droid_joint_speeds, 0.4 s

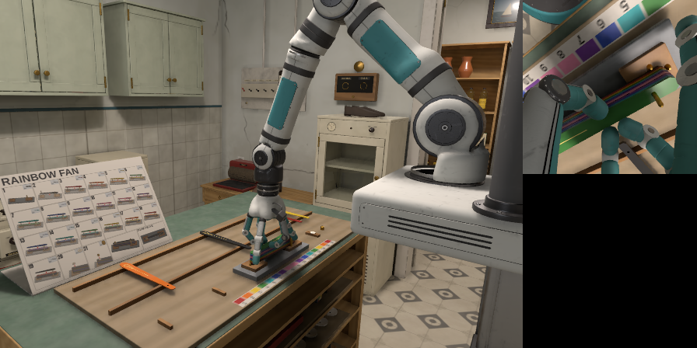R joints -3 37 124 1 20 0, 475 22 67, -1 1 -100, 100 3 -1, 17, tips 0 -17 132, 94 -31 143, 9 14 132, -10 14 132, -99 -33 141. Torso joints 820. Base. Camera -70 803 480, 58 -79 -21, -81 -59 2

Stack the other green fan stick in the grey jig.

[0.27, -0.16, -0.03, -0.02, 0.20, -0.69, 0.81, 0.000, -0.014, 0.000, 0.037, -0.011, -0.026, 0.009, 0.009, 0.000, -0.009, 0.009, 0.000, -0.042, -0.013, -0.036, 0.000, 0.000, 0.000, 0.000]
